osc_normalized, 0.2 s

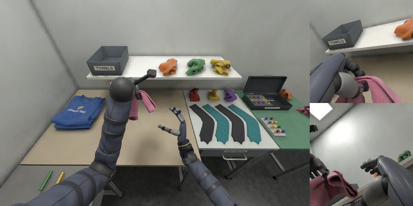R 514 -57 319, 53 82 23, 50 -52 70, 89, tips 15 -6 125, 21 99 125, 4 99 126, -13 100 122, -28 100 105. L 579 82 422, 37 -23 -90, -86 -46 -23, 5, tips 13 -31 126, 20 -50 125, 9 -52 126, -12 -45 121, -27 -48 109. Base. Head 0 43. Camera 133 0 775, 73 0 -68, 0 -100 0

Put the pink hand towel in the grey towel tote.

[0.015, 0.048, 0.026, 0.042, 0.000, -0.028, -0.60, -0.001, 0.064, 0.004, 0.000, -0.032, 0.000, 0.000, -0.021, 0.000, 0.000, -0.060, 0.002, -0.001, -0.051, 0.024, 0.000, 0.000, 0.000, 0.000, 0.000, 0.000, 1.00, 0.000, 0.000, 0.000, 0.000, 0.000, 0.000, 0.000, 0.000, 0.000, 0.000, 0.000, 0.000, 0.000, 0.000, 0.000, 0.000, 0.000, 0.000, 0.000, 0.000]
